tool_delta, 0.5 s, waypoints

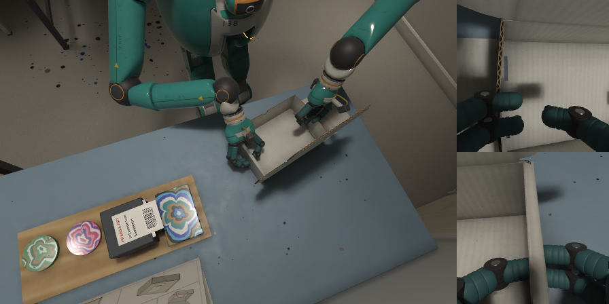R 99 717 231, 35 72 -59, -85 -1 -52, 4, tips 0 -8 128, 12 13 130, -12 13 130. L 274 674 352, -10 96 -27, -85 -23 -48, 15, tips 0 16 129, 12 -17 132, -12 -15 130. Base. Camera 742, 4 94 34, 100 -4 0

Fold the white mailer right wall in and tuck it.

R499501501500502500496t500512492i500490495m500487493 L489501497499484496499t500500499i500502499m500500500 B500500500
